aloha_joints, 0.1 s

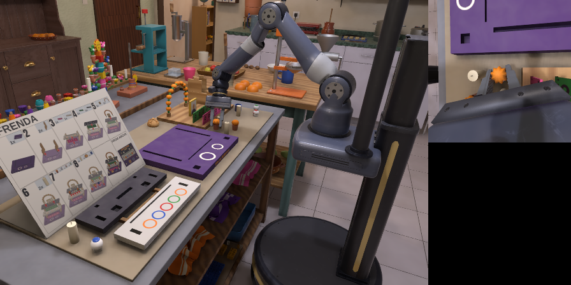R joints 5 56 80 31 60 -131, 526 56 49, -14 46 -88, 96 28 0, 29. Torso joints 502. Base. Camera -22 1249 595, 38 -82 -44, -90 -44 4
[0.092, 0.971, 1.395, 0.538, 1.042, -2.290, 0.26, 0.502, 0.000, 0.000, 0.000]

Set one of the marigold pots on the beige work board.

[0.093, 0.981, 1.393, 0.541, 1.035, -2.295, 0.23, 0.502, 0.000, 0.000, 0.000]
